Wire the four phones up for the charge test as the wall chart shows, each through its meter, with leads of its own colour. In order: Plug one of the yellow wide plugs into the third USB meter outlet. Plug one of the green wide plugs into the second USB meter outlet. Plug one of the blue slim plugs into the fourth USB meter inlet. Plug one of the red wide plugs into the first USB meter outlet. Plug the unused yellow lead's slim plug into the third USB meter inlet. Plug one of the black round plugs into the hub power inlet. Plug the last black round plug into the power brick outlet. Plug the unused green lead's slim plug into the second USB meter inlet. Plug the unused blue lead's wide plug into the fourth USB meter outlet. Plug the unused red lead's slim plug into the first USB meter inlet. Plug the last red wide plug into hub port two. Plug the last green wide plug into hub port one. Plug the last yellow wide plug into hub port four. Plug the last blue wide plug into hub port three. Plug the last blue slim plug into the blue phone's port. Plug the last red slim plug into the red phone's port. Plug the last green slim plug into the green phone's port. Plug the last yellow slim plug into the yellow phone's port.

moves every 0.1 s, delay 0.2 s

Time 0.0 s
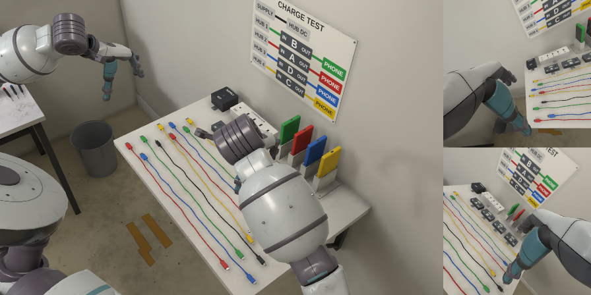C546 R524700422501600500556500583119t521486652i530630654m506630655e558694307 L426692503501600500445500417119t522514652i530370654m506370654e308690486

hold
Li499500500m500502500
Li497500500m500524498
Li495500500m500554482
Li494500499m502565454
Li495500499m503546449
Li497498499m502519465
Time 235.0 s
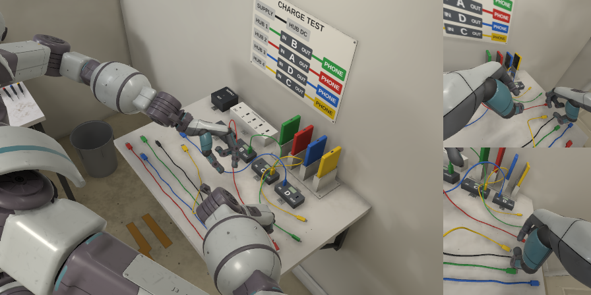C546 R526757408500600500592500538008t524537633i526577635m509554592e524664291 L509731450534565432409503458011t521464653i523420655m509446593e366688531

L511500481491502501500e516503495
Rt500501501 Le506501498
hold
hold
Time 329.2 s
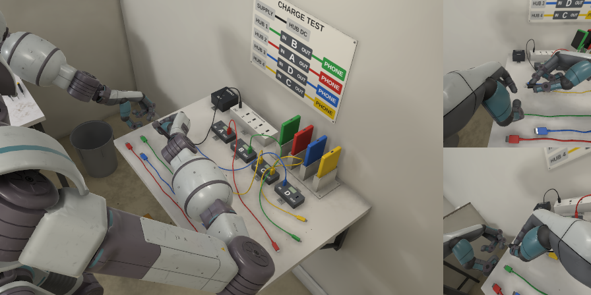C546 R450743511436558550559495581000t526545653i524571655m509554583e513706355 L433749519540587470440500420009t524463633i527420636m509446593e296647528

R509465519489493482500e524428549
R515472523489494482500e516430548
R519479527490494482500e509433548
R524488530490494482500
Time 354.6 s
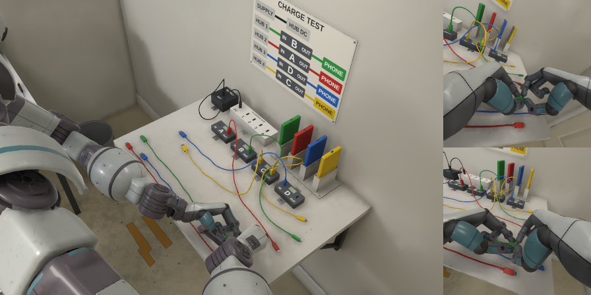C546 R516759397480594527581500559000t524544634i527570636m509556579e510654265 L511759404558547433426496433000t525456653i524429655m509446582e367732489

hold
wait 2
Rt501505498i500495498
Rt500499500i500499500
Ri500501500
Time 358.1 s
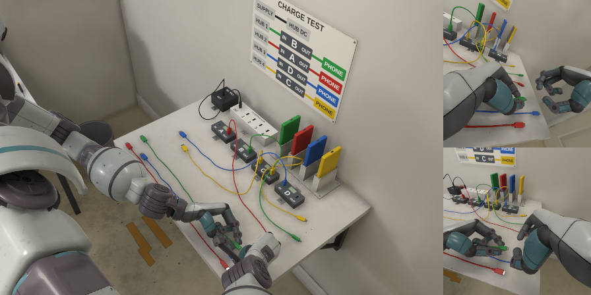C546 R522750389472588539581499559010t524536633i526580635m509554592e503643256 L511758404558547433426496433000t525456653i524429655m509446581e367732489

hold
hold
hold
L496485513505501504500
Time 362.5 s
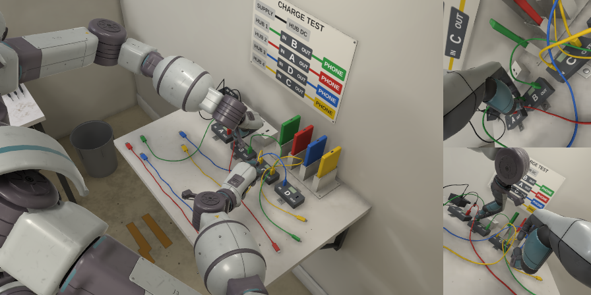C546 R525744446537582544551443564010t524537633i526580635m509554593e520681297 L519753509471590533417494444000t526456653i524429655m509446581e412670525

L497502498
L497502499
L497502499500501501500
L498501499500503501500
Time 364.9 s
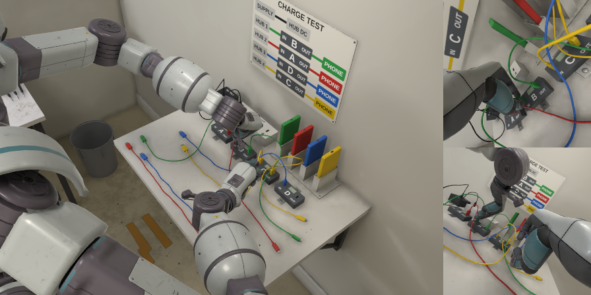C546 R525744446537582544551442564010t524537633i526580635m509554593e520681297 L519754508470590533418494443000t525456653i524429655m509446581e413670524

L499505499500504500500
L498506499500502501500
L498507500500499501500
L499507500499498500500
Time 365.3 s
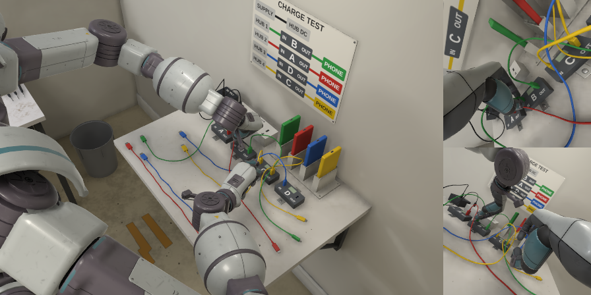C546 R525744446537582544551442564010t524537633i526580635m509554593e520681297 L519754508471590533417494444000t525456653i524429655m509446581e413671524

hold
hold
L498506500500500501500
hold
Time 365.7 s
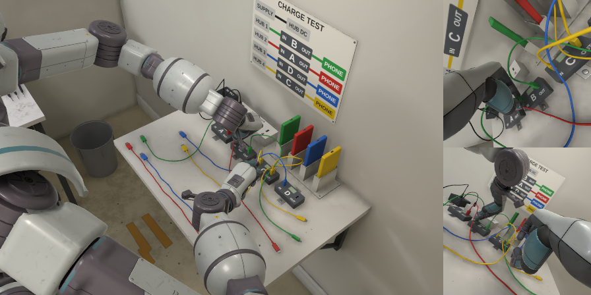C546 R525744446537582544551442564010t524537633i526580635m509554593e520681298 L519754508471590532419494442000t525456653i524429655m509446581e413671524

L499506499
hold
hold
hold
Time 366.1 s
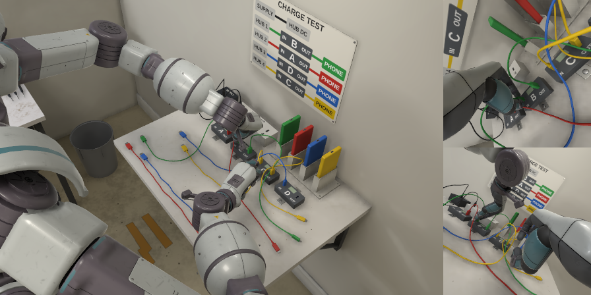C546 R525744446537582544551442564010t524537633i526580635m509554593e520681298 L519754508470590532419494442000t525456653i524429655m509446581e413671524

hold
L499505500t496502500i499497500m500500510
L499504500t496506500i499493500
L499503500t496506501i499493500
L501498500i499494500m500500503
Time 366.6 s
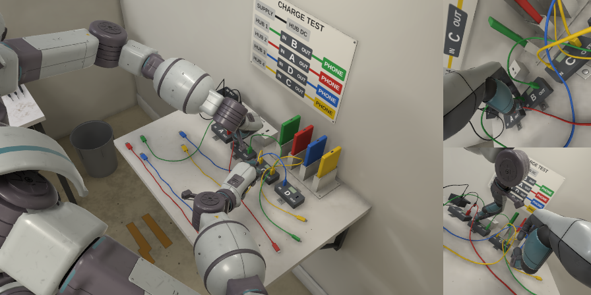C546 R525744446536582544551443564010t524537633i526580635m509554593e520681297 L518755508470590532419494442000t523457653i524427655m509446587e413672524

Lt500501500i500499500m500500502
L499498499t501499500i500501500
L498496501499499497500i500502500
L497493503499498494500
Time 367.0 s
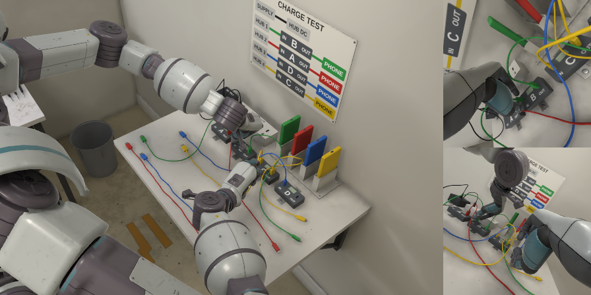C546 R525744446537582544551442564010t524537633i526580635m509554593e520681297 L518754508470590532419493442008t521462654i523421655m509446593e413671524

L495493505499498494500
L495494503499499494500
L498496502
hold
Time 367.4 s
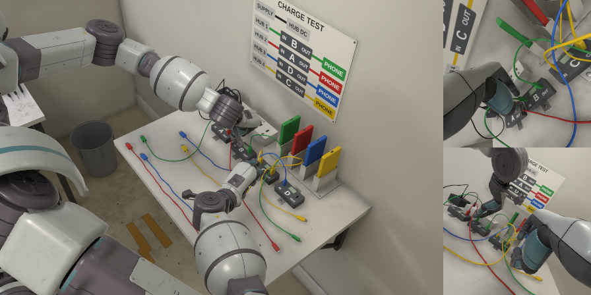C546 R525744446537582544551442564010t524537633i526580635m509554593e520681297 L517752509476592531419498441006t521461654i523423655m509446593e408671527

hold
hold
hold
hold
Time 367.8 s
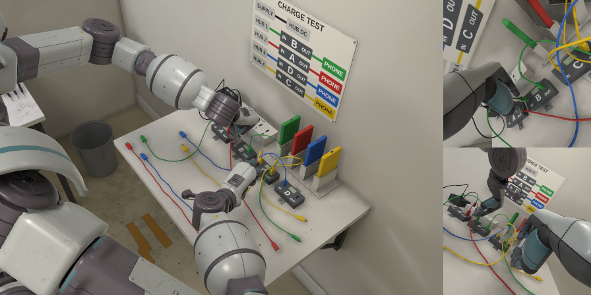C546 R525744446537582544551442564010t524537633i526580635m509554593e520681297 L517751509478593530420500440006t521461654i523423655m509446593e407671527

hold
Lt501493499i502503500
Lt502490498i503508498
Lt502490498
Lt502490498i502508498
Lt501491498i502508497
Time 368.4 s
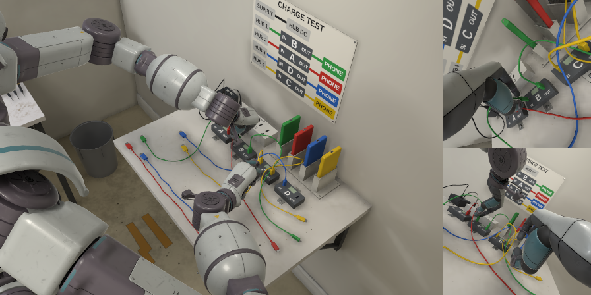C546 R525744446537582544551442564010t524537633i526580635m509554593e520681297 L517751509478593530420500440000t523454652i526428654m509446593e407671527

Lt501490498
Lt501489496
hold
Lt501490497
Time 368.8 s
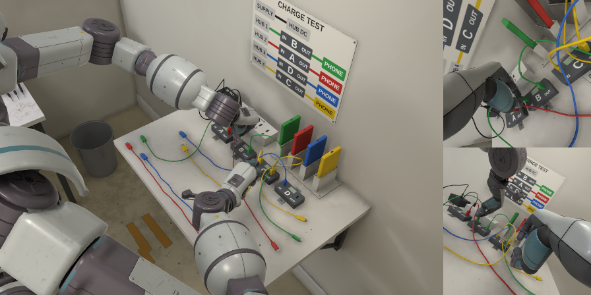C546 R525744446537582544551442564010t524537633i526580635m509554593e520681297 L517751509478593530420500440000t524450652i528429654m509446593e407671527

hold
hold
L499502498
L500503496500499500500
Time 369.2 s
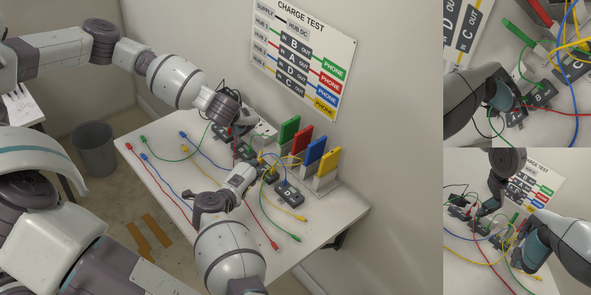C546 R525744446537582544551442564010t524537633i526580635m509554593e520681297 L517751509478593530420500440000t524449652i528428654m509446593e407671527

L500503495500497500500e505500497
L500504496500496500500
L499505498500501501500
L499507499499507501500
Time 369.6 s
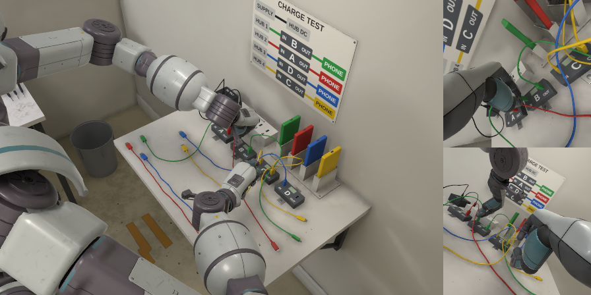C546 R525744446537582544551442564010t524537633i526580635m509554593e520681298 L517751508478593530421501438000t524449652i528428654m509446593e409671526

L498508500499505500500t502491497
L497510500500499500500
L498512500500497501500
L499513500
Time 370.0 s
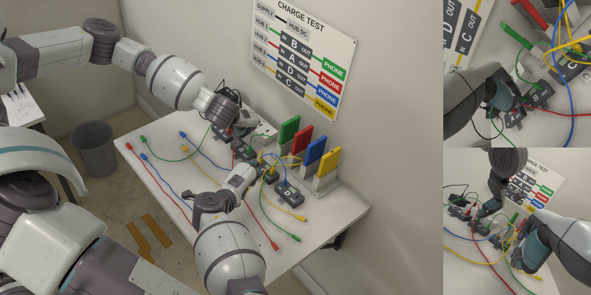C546 R525744446537582544551442564010t524537633i526580635m509554593e520681297 L517751507479593531419501442000t524448652i527428654m509446593e408671527

Lt503491497i501507498
hold
L497509501499500501500
hold
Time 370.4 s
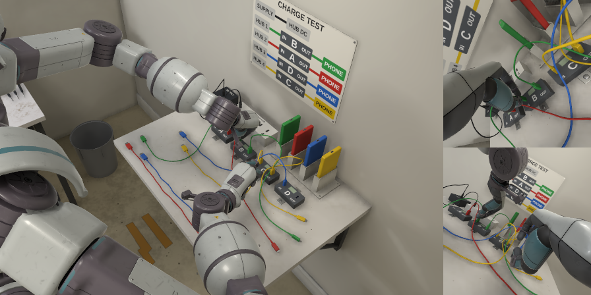C546 R525744445536582544551442564010t524537633i526580635m509554593e520681298 L518752507478593531420501440000t524448652i528427654m509446593e409672526

hold
hold
L499506501t497515501i496495501
L499504500t496522501i495491502
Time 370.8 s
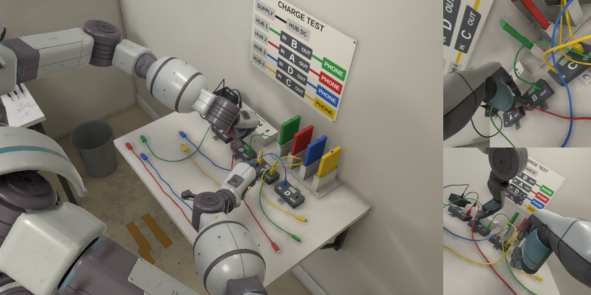C546 R525744445537582544551443564010t524537633i526580635m509554593e520681298 L517752507479593530420501440000t524448652i528427654m509446593e408672526

L499503500t496527501i494486502
Lt499511500i495489500
Lt501501500i499496499
Lt501496500i500501499m499500500
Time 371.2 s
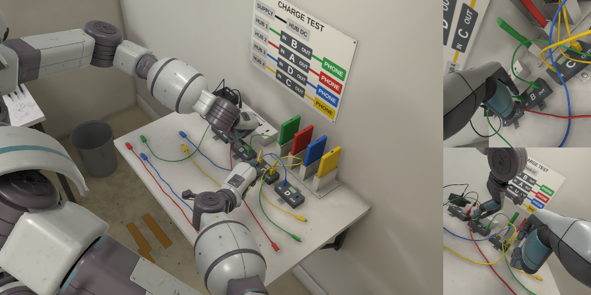C546 R525744446537582544551442564010t524537633i526580635m509554593e520681297 L517753507478593530420500440022t520472653i522414656m509446593e408672526

L500500500i501503499
Li500502500
hold
L500500500
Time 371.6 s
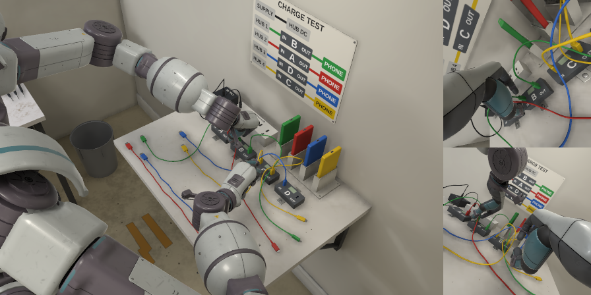C546 R525744446537582544551442564010t524537633i526580635m509554593e520681297 L517752507478593530420500440018t521469653i523415654m508446593e408672526

L501493497
L503484494e505491501
L505472490e508486502
L505463487e509483502
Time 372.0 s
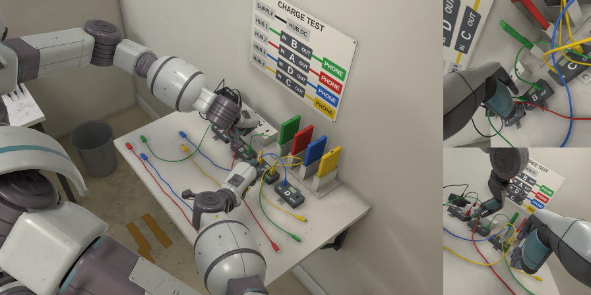C546 R525744446537582544551442564010t524537633i526580635m509554593e520681297 L518749506478593530420500440018t521469653i523415655m508446593e409670526

L501456483e507483502
L496456481499500500500e503483503
L488468482494500496500e488491509
L480483485489499493500e472500514
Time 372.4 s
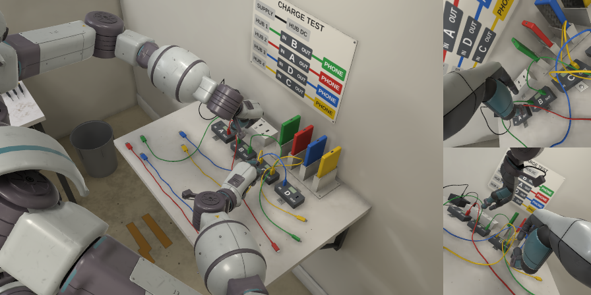C546 R525744446537582545551442564010t524537633i526580635m509554593e520681297 L519732500478593530420500440018t521469653i523415655m508446593e411663528

L472494488486499491500e459508517
L469496487485499489500e453509517
L467500486485500489500
L469501487486500490500
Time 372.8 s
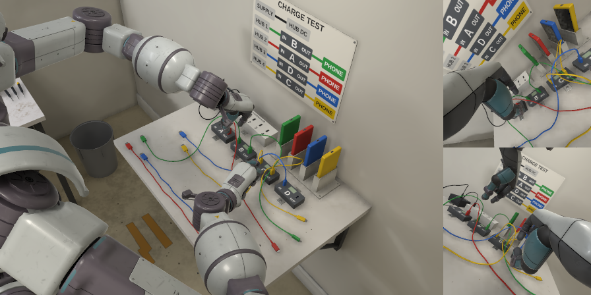C546 R525744446536582545551442564010t524537633i526580635m509554593e520681297 L511727494489598516420500440018t521469653i523415655m508446593e402664532

L480500492491500494500
hold
hold
hold
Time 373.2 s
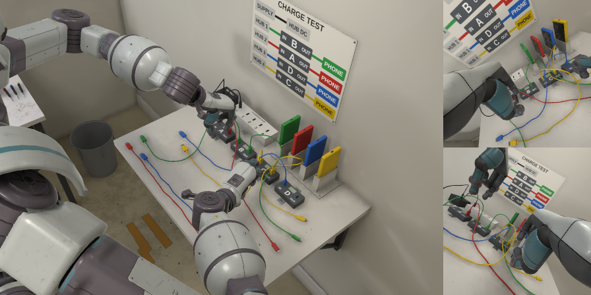C546 R525744446537582544550442564010t524537633i526580635m509554593e520681297 L501727489501600501420501440017t521469653i523415655m508446593e384668537

hold
hold
hold
hold
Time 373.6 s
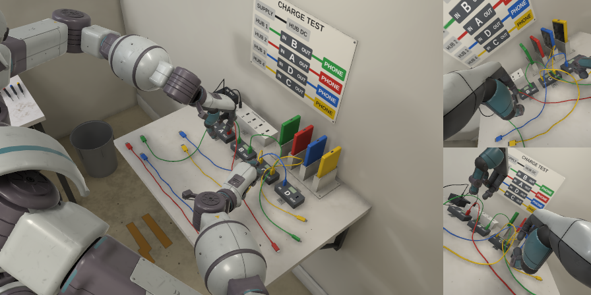C546 R525744446537582544551442564010t524537633i526580635m509554593e520681297 L501727489500600501420500440017t521469653i523415655m508446593e384668537

hold
Lt500505501i499494501
Lt500518503i499480502
Lt500532502i499469501
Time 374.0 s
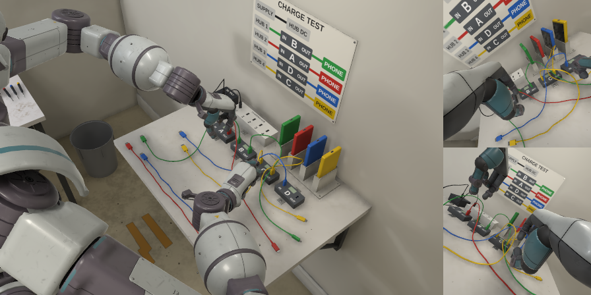C546 R525744446537582544551442564010t524537633i526580635m509554593e520681297 L501727489500600501420500440018t521469653i523415655m508446593e384668537

Lt501534499i500465497
Lt500526496i500476496m501500500
hold
Lt500507498
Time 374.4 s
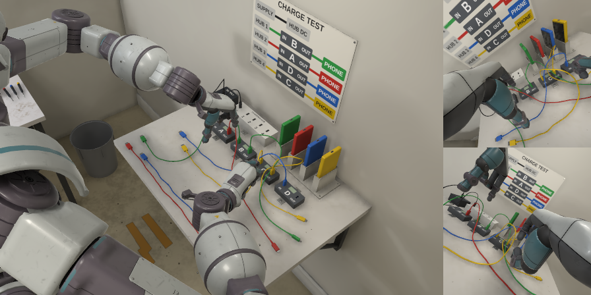C546 R525744446537582544551442564010t524537633i526580635m509554593e520681297 L501727489500600501420500440077t521507654i522374654m508446593e384668537

hold
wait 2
Rt501496505i499505507
Rt500483516i496520517
Rt501466519i495537517
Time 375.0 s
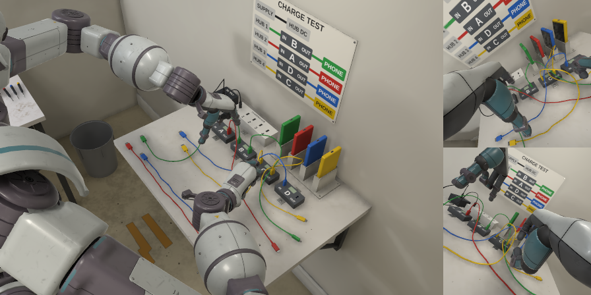C546 R525744446537582544551442564010t524537633i526580635m509554593e520681297 L501728489500600501420500440084t521514652i521372653m509446593e384668537

Rt499460513i498536509
Rt499469503i500526500
Rt497484498
Rt498494498
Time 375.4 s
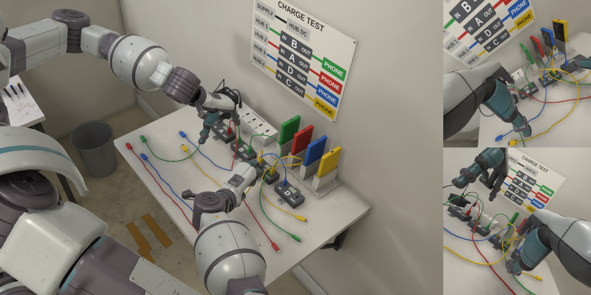C546 R525744446537582544551443564072t524496654i521623655m509554593e520681297 L501728489500600501420500440084t521514652i521372653m509446593e384668537

hold
R498498501500499501500t499502501i499498501 L497501500t500498501i500502501
R491488504501499506500t499505501i499495501 L483502502t500495501i500505501
R483477508503499512500t500509501i500492501 L466502505t500492501i500508501
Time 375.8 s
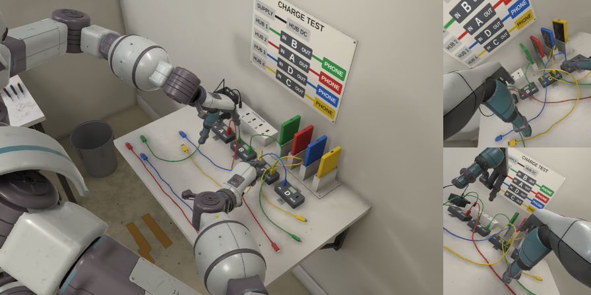C546 R525744446536582544551443564084t522487652i522628653m509554593e520681297 L501728489500600501420500440084t521514652i521372653m509446593e383668537

R476472511504500516500t500511501i500491501 L452502507499499500500t500490501i500509501e455494509
R471475512504499518500t500511500i500490500 L446502508t500489501i500510500e450491509
R468480513504499518500t500507500i500490500 L445503508i500510500e447491507
R468487514504499518500i500490500 L447504507i500510500e446491505
